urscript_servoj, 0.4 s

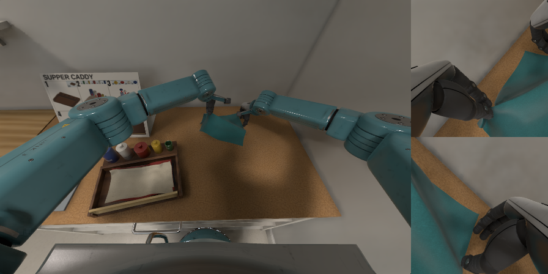R joints 80 32 -92 74 46 -50 58, 643 -192 857, 1 1 -100, 100 2 1, 39, tips 15 20 125, 21 74 125, 4 74 125. L joints 83 3 -83 60 45 -64 55, 639 -22 926, 1 0 -100, -99 15 -1, 0, tips 15 -38 126, 22 -50 126, 3 -45 125. Torso joints 310. Base. Head 0 52. Camera 143 0 1358, 62 0 -79, 0 -100 0
servoj([1.3896, 0.5567, -1.6029, 1.2877, 0.8092, -0.8747, 1.0133]) # right
rq_move(151) # right
set_thumb([0.015, 0.020, 0.125]) # right
set_index([0.021, 0.074, 0.125]) # right
set_middle([0.004, 0.074, 0.125]) # right
servoj([1.4467, 0.0458, -1.4539, 1.0391, 0.7788, -1.1130, 0.9671]) # left
rq_move(255) # left
set_thumb([0.015, -0.038, 0.126]) # left
set_index([0.022, -0.050, 0.126]) # left
set_middle([0.003, -0.045, 0.125]) # left
set_torso([0.310])
set_base([0.000, 0.000, 0.0000])
set_head([0.0017, 0.9070])

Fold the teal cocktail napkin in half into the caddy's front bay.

servoj([1.3914, 0.5567, -1.6019, 1.2905, 0.8108, -0.8783, 1.0129]) # right
set_index([0.021, 0.073, 0.125]) # right
set_middle([0.004, 0.074, 0.126]) # right
servoj([1.4532, 0.0502, -1.4484, 1.0522, 0.7827, -1.1276, 0.9683]) # left
set_thumb([0.018, -0.070, 0.113]) # left
set_index([0.019, -0.030, 0.116]) # left
set_middle([0.005, -0.038, 0.120]) # left
set_head([-0.0002, 0.9075])
